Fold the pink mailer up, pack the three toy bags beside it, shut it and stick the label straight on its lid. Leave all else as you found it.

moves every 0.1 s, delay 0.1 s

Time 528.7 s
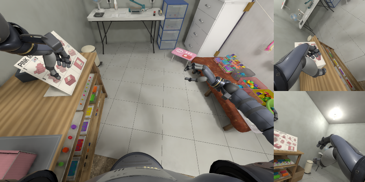C552 R572598358417541538476413543039t515520625i524574625m506574625r490541566l479539559e627590254 L429563325483599501496500400051t515486624i521420625m504420625r488420621l472418609e369547270 E497552

B500500478
R499500500 L499500499 B500500485
R498500501 B500500492
B502500498
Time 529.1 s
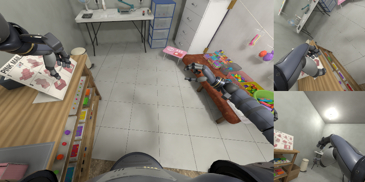C552 R572598358417541538476413543039t515520625i524574625m506574625r490541566l479539559e626590255 L429563325483598501496500400051t515486624i521420625m504420625r488420621l472418609e369547268 E497552

B506500501
B513500501
B520500500
B527500500
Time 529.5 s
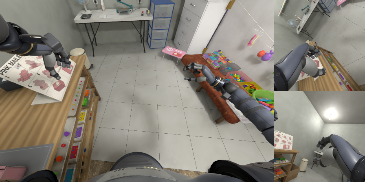C551 R571597359417541538476413543039t515520625i524574625m506574625r490541566l479539559e626590258 L429563325483599501496500400051t515486624i521420625m504420625r488420621l472418609e369547270 E497552

B532500500
B538500501
R500500500 B544500500
B550500500
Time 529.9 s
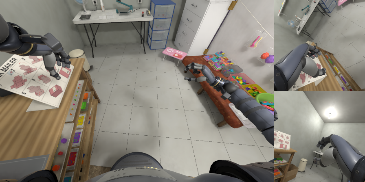C551 R571598359417541538476413543039t515520625i524574625m506574625r490541566l479539559e626590259 L429563325483599501496500400051t515486624i521420625m504420625r488420621l472418609e369547271 E497552

B554500500
B558500500
B562500500
B566500500
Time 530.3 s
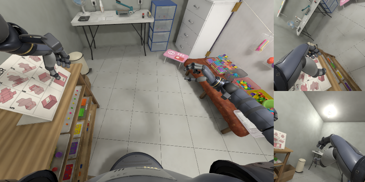C552 R571598359417541538476413543039t515520625i524574625m506574625r490541566l479539559e626590256 L429563325483599501496500400051t515486624i521420625m504420625r488420621l472418609e369547268 E497552

B569500501
B571500501
B573500500
B574500500
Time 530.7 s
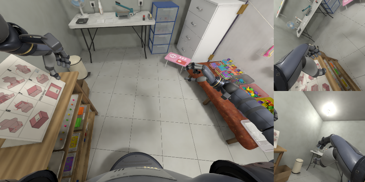C552 R571598359417541538476413543039t515520625i524574625m506574625r490541566l479539559e626590259 L429563325483599501496500400051t515486624i521420625m504420625r488420621l472418609e369547272 E497552

B575500500
B575500500
B574500500
B572500500
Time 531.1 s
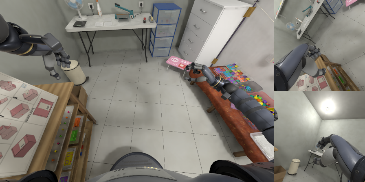C552 R571598359417541538476413543039t515520625i524574625m506574625r490541566l479539559e626590259 L429563325483599501496500400051t515486624i521420625m504420625r488420621l472418609e369547272 E497552

L500500499 B571500500
B568500500
B565500500
B562500500
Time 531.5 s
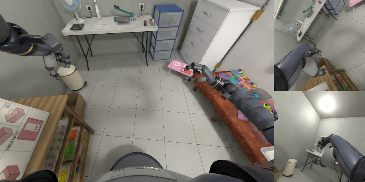C552 R571598358417541537476413543039t515520625i524574625m506574625r490541566l479539559e626590259 L429563325483599501496500400051t515486624i521420625m504420625r488420621l472418609e369547271 E497552

B558500500
B553500501
B548500501
B543500500
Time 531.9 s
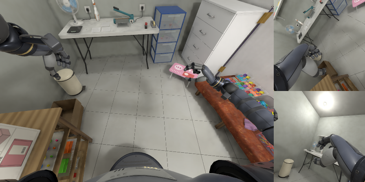C552 R571598358417541537476413543039t515520625i524574625m506574625r490541566l479539559e626590258 L429563325483599501496500400051t515486624i521420625m504420625r488420621l472418609e369547270 E497552

B538500500
B532500500
B525500500
B518500500
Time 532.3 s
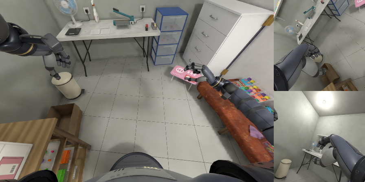C552 R571598358417541537476413543039t515520625i524574625m506574625r490541566l479539559e626590256 L429563325483599501496500400051t515486624i521420625m504420625r488420621l472418609e369547269 E497552

B512500500
B506500500
B502500502
B501500507
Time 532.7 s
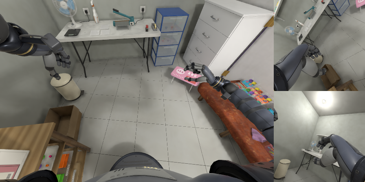C552 R571598358417541537476413543039t515520625i524574625m506574625r490541566l479539559e626590255 L429563325483599501496500400051t515486624i521420625m504420625r488420621l472418609e369547268 E497552

B503500513
B504500519
B506500525
R499500501 L499500500 B507500531
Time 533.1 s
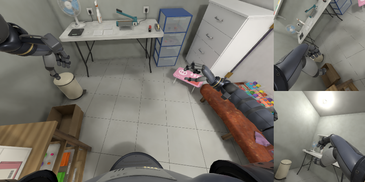C552 R571598359417541538476413543039t515520625i524574625m506574625r490541566l479539559e626590257 L429563325483599501496500400051t515486624i521420625m504420625r488420621l472418609e368547267 E497552

B508500537
B509500542
R499500500 L499500500 B511501547
R499500500500499500500 B512501551
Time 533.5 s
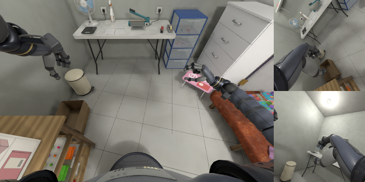C551 R571598359417541538476413543039t515520625i524574625m506574625r490541566l479539559e625590259 L428563325483599501496500400051t515486624i521420625m504420625r488420621l472418609e368547266 E497552

L499501500 B513501556
B513501560
L499500499 B514501565
R499499500 B516501568
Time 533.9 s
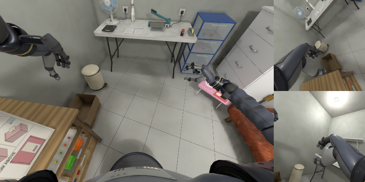C552 R571598359417541537476413543039t515520625i524574625m506574625r490541566l479539559e626590256 L428563325483598501496500400051t515486624i521420625m504420625r488420621l472418609e368547267 E497552

B517501572
B517501575
B517502578
B518502581
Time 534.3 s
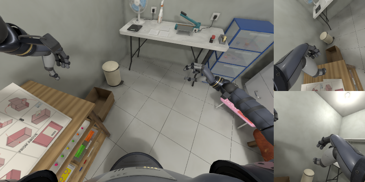C552 R571598359417541537476413543039t515520625i524574625m506574625r490541566l479539559e625590261 L428563325483599501496500400051t515486624i521420625m504420625r488420621l472418609e367547264 E497552

R499500500 B519502582
L499500500 B519502583
B520502585
B520502586
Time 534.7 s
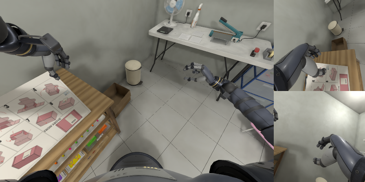C552 R571598359417541537476413543039t515520625i524574625m506574625r490541566l479539559e624590261 L428563325483599501496500400051t515486624i521420625m504420625r488420621l472418609e367547264 E497552

B520502586
B519502587
B519502587
B519502585
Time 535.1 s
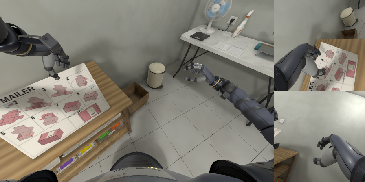C552 R571598359417541537476413543039t515520625i524574625m506574625r490541566l479539559e626590256 L428563325483599501496500400051t515486624i521420625m504420625r488420621l472418609e368547267 E497552

B519502584
B519502583
B519502581
B518502579
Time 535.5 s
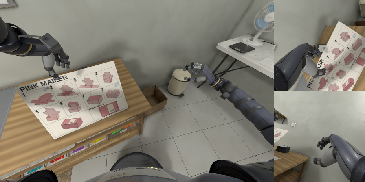C552 R571598359417541537476413543039t515520625i524574625m506574625r490541566l479539559e626590256 L428563325483599501496500400051t515486624i521420625m504420625r488420621l472418609e368547267 E497552

B517502576
B516502573
B516502569
B515502566
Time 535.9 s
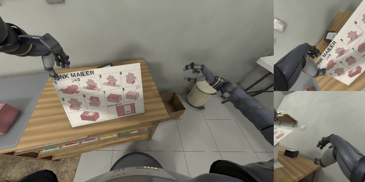C552 R571598359417541537476413543039t515520625i524574625m506574625r490541566l479539559e625590260 L428563325483599501496500400051t515486624i521420625m504420625r488420621l472418609e367547265 E497552

B514502562
R501499499 B513502558
B512502554
L501499500 B510502549
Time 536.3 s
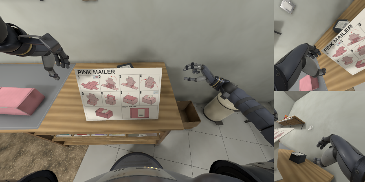C552 R571598359417541537476413543039t515520625i524574625m506574625r490541566l479539559e625590259 L428563325483599501496500400051t515486624i521420625m504420625r488420621l472418609e367547265 E497552

B509501543
B508501538
R501500499 B507501534
B506501529
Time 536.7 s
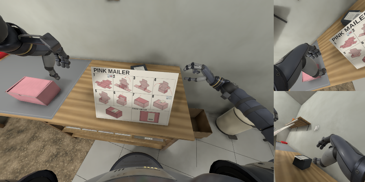C552 R571598359417541537476413543039t515520625i524574625m506574625r490541566l479539559e626590258 L428563325483599501496500400051t515486624i521420625m504420625r488420621l472418609e368547266 E497552

B505501523
L501500500 B504501517
R501500499 B502501511
hold
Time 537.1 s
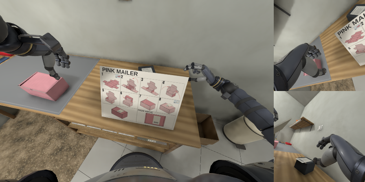C552 R571598359417541537476413543039t515520625i524574625m506574625r490541566l479539559e626590256 L428563325483599501496500400051t515486624i521420625m504420625r488420621l472418609e369547268 E497552

hold
hold
hold
R500500501
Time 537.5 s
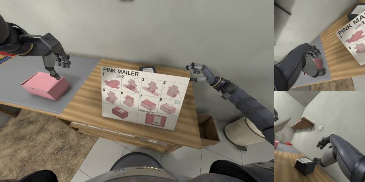C551 R571598358417541537476413543039t515520625i524574625m506574625r490541566l479539559e626590256 L428563325483599501496500400051t515486624i521420625m504420625r488420621l472418609e369547268 E497552

hold
hold
hold
R482509508 B500500500
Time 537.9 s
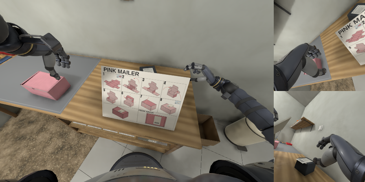C552 R571598359417541537476413543039t515520625i524574625m506574625r490541566l479539559e626590256 L428563325483599501496500400051t515486624i521420625m504420625r488420621l472418609e369547268 E497552

R465518516500499500500
R459521519
R462520518500499500500
R464520516
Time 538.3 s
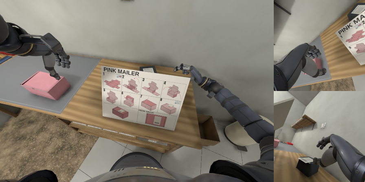C552 R556606366416541535475413542039t515520625i524574625m506574625r490541566l479539559e618598264 L428563325483599501496500400051t515486624i521420625m504420625r488420621l472418609e369547268 E497552

R467519514
R470518513500499500500
R472517512
R475516511
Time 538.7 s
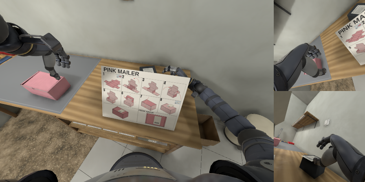C552 R543614372415541534475413542039t515520625i524574625m506574625r490541566l479539559e608605272 L428563325483599501496500400051t515486624i521420625m504420625r488420621l472418609e369547268 E497552

R477515509
R480514508
R483513507
R490508504
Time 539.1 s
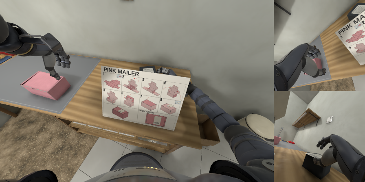C552 R534620375415541534475413542039t515520625i524574625m506574625r490541566l479539559e601608277 L428563325483599501496500400051t515486624i521420625m504420625r488420621l472418609e369547268 E497552

hold
hold
hold
hold
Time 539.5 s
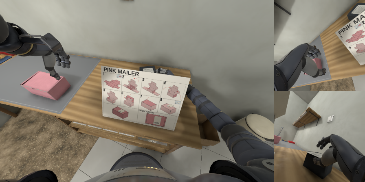C552 R533620375416541534475413542039t515520625i524574625m506574625r490541566l479539559e600608277 L428563325483599501496500400051t515486624i521420625m504420625r488420621l472418609e369547268 E497552

hold
hold
R501500499
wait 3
R496502503t500505499i500495500m500495500
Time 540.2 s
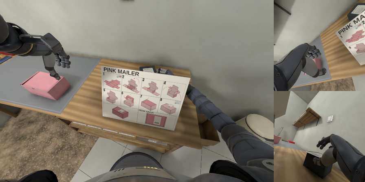C552 R533620375416541534475413542039t515520625i524574625m506574625r490541566l479539559e600608277 L428563325483599501496500400051t515486624i521420625m504420625r488420621l472418609e369547268 E497552

R491504505
R488504506i500499500m500499500
R488504506t500507499i500498499m500499499r500500499l500500499
R489504506t500499500i500499500m500499500r500499500l500500501
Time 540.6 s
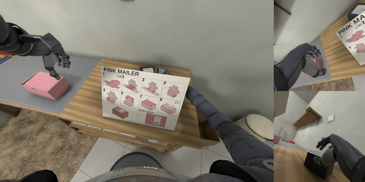C552 R529622377416541534475413542031t515524624i524570625m506570625r490541566l479539559e597609279 L428563325483599501496500400051t515486624i521420625m504420625r488420621l472418609e369547268 E497552

R490504505t500503500i500496500m500496500r500500499l500500499
R494502503t501506499i499495500m500495499r500500497l501500497
Rt500501500i499500500m501500500r500500501l501500500
Rt500498500i500502500m500502500
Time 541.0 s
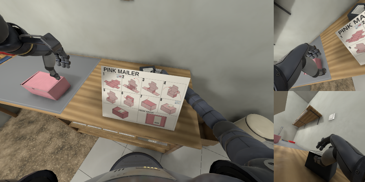C552 R526623379415541534475413542024t515527624i524567625m506567625r490540565l478539558e594610281 L428563325483599501496500400051t515486624i521420625m504420625r488420621l472418609e369547268 E497552

Rt499500501i501497500m500498501r500500502
R500500500500499500500i501496500l500500501
hold
Rt500504500i500496500m500495500
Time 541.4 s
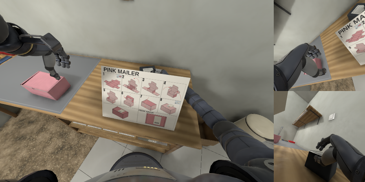C552 R526623379415541534474413542021t515528624i524565625m506565625r490540566l479539559e594610281 L428563325483599501496500400051t515486624i521420625m504420625r488420621l472418609e369547268 E497552

Rt500504500i500496500m500495500
Rt500504500i500496500m500495500
Rt500504500i500495500m500495500
Rt500504500i500496500m500495500
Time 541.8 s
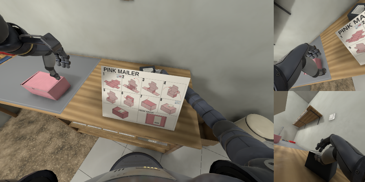C552 R526623379415541534474413542011t515533624i524560625m506559625r490540566l479539559e594610282 L428563325483599501496500400051t515486624i521420625m504420625r488420621l472418609e369547268 E497552

Rt500504500i500495500m500495500
Rt500504500i500495500m500495500
Rt500504500i500495500m500495500
Rt500503500i500495500m500499500
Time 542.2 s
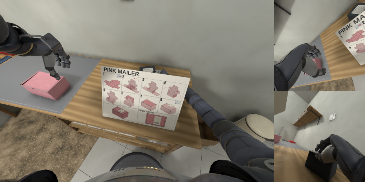C552 R526623379415541534474413542002t515537624i524554625m506554626r490540566l479539559e594610282 L428563325483599501496500400051t515486624i521420625m504420625r488420621l472418609e369547268 E497552

Rt500504498i499499499m500497498
Rt501508497i499498498m499495497r500500497l500500498
Rt501511496i498498498m499493496l501500497
Rr500500497
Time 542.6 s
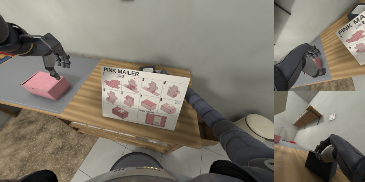C552 R526623379415541534474413542000t515538624i524552625m506554626r490540566l479539559e594610282 L428563325483599501496500400051t515486624i521420625m504420625r488420621l472418609e369547268 E497552

Ri499496499r500500497l501501497
Rr500500497
Rt501508497l500500498
Rm500493497r500500497l500500498
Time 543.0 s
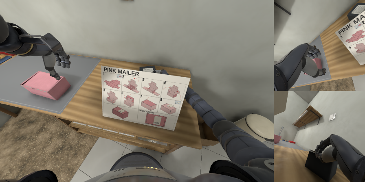C552 R526623379415541534474413541000t515540624i523552625m506554625r490540561l479540555e594610282 L428563325483599501496500400051t515486624i521420625m504420625r488420621l472418609e369547268 E497552

Rl500500498
Rr500501497l500501498
Ri499497499l500501498
hold
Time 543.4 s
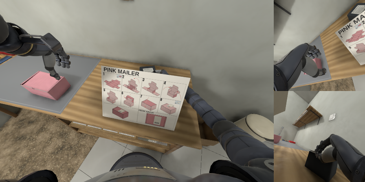C552 R526623379415541534474413541000t515540624i523551625m507554625r490540558l478540553e594610282 L428563325483599501496500400051t515486624i521420625m504420625r488420621l472418609e369547268 E497552

Rr500501499
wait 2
R501497498r500501499l500501499
R501494495
R501490493
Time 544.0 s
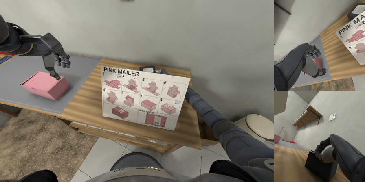C552 R526622378415541534474413542000t515540624i523552625m507553625r490542556l478542551e595609280 L428563325483599501496500400051t515486624i521420625m504420625r488420621l472418609e369547267 E497552

R502487492
R502485492
R503483492
R504478493
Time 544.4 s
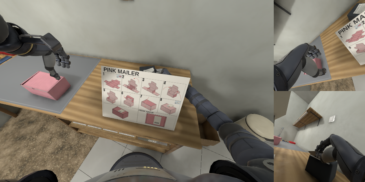C552 R527616375415541534474413542000t515540623i523552625m507552625r490542556l478542551e600608278 L428563325483599501496500400051t515486624i521420625m504420625r488420621l472418609e369547268 E497552

R508472494
R515466496
R520462497
R525465496
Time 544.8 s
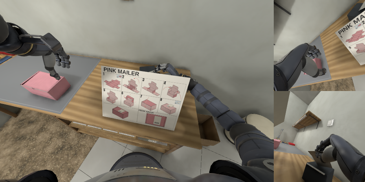C552 R533602373415541534474413542000t515540623i523552625m507552625r490542556l478542551e609602276 L428563325483599501496500400051t515486624i521420625m504420625r488420621l472418609e369547268 E497552

R530472493
R536477490t499507497r499501500
R540481487e521486482
R546485486
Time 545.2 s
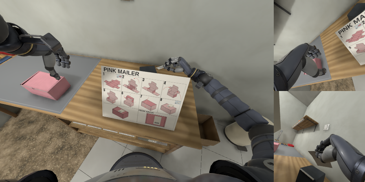C552 R547592369415541534474413542000t515540623i523552625m506551625r490543556l478542551e618594270 L428563325483599501496500400051t515486624i521420625m504420625r488420621l472418609e369547268 E497552

R546490485
R531494490
hold
hold
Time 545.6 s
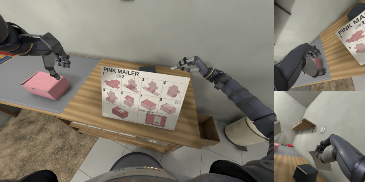C551 R560589365415541534474413542000t515540623i523552625m506551625r490543556l478542551e624590264 L428563325483599501496500400051t515486624i521420625m504420625r488420621l472418609e368547268 E497552

hold
hold
hold
B500500499
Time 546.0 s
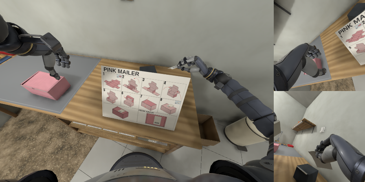C552 R560589365415541534474413542000t515540623i523552625m506551625r490543556l478542551e624590265 L428563325483599501496500400051t515486624i521420625m504420625r488420621l472418609e369547268 E497552

B499500495
B497500489
B496500482
B495500476
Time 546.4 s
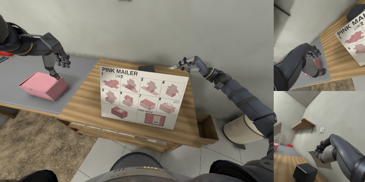C552 R560589365415541534474413542000t515540623i523552625m506551625r490543556l478542551e624590264 L428563325483599501496500400051t515486624i521420625m504420625r488420621l472418609e369547268 E497552

R502500499 B494500470
L501500501 B492500465
B491500460
B489500455
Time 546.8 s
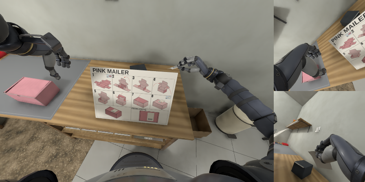C552 R561589365415541534474413542000t515540623i523552625m506551625r490543556l478542551e623590266 L429563325483599501496500400051t515486624i521420625m504420625r488420621l472418609e368547266 E497552

B488501450
B488501445
R501500500500501500500 B487501441
R501500500 B486501437
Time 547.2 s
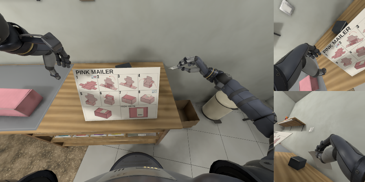C551 R561589365415541534474413542000t515540623i523552625m506551625r490543556l478542551e623590268 L429563325483599501496500400051t515486624i521420625m504420625r488420621l472418609e368547266 E497552

B485501432
B484501428
L501500500 B483501425
B482501423
